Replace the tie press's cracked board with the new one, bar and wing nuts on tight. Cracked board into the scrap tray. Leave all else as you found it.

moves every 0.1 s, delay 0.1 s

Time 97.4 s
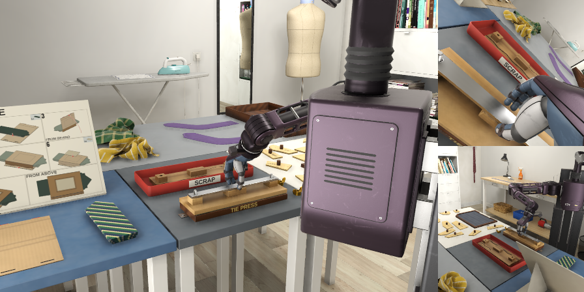C517 R517607514501600500452500588030t513518605i520560605m505561605r491534553l482533549e592548511

R531481510500495500500r500500502
R544492514500493500500
R549498516500492500500
R549500516500492500500r500499501
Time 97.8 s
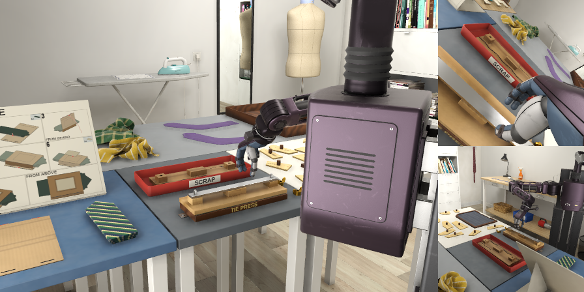C517 R528599517501600500447501585033t513517605i520562605m505562605r491534555l482533550e608545506

R549501516500492500500e552497465
R549501517500492500500e546498464
R549501517500492500500
R548502516500492500500
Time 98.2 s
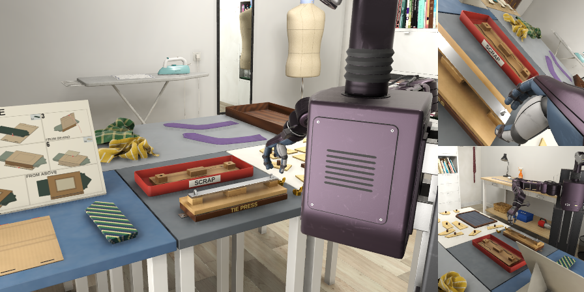C517 R549600524500600500437501578033t513517605i520562605m505562605r491534556l482533550e629543491

R547506515501492500500
R536514512501494500500
R521526507500496500500
R507527503e498507503
